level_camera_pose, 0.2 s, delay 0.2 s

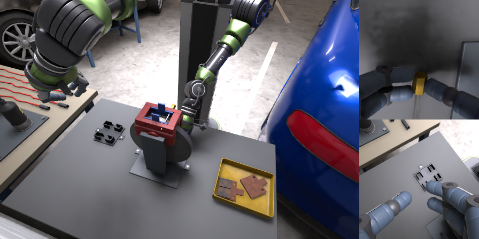R -284 326 380, -27 84 46, 74 -13 66, 17, tips 0 -18 145, 12 17 147, -12 17 147. L 39 659 472, -4 100 -8, -40 -9 -91, 10, tips 0 14 128, 12 -13 130, -12 -13 131. Base. Camera 675, 3 74 67, 100 -3 0
R429581345473584546574487566017t500500500i500500500m500500500 L510665368496600492460491409010t500500500i500500500m500500500 B500500500

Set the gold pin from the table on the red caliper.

R429582345473584546574487566018t500499499m500500499 L511659370496600492460491409000t500496498i500504498m500504498
